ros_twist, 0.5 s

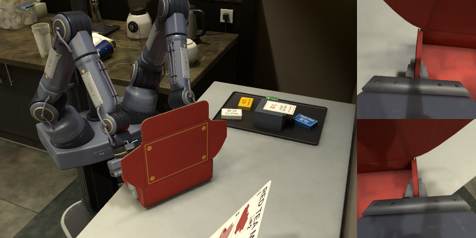R 513 -104 35, 51 -2 -86, -5 -100 -1, 9. L 509 137 34, 49 -3 -87, -6 -100 0, 9. Base. Camera 1287 -464 796, -71 48 -51, 57 82 -3

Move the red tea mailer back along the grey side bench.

right_twist: {linear: {x: 0.045, y: 0.056, z: -0.023}, angular: {x: -0.01, y: 0.02, z: 0.07}}
right_gripper: {position: 0.026}
left_twist: {linear: {x: 0.021, y: 0.044, z: -0.017}, angular: {x: -0.02, y: -0.01, z: 0.07}}
left_gripper: {position: 0.026}
cmd_vel: {linear: {x: 0.000, y: 0.000}, angular: {z: 0.000}}
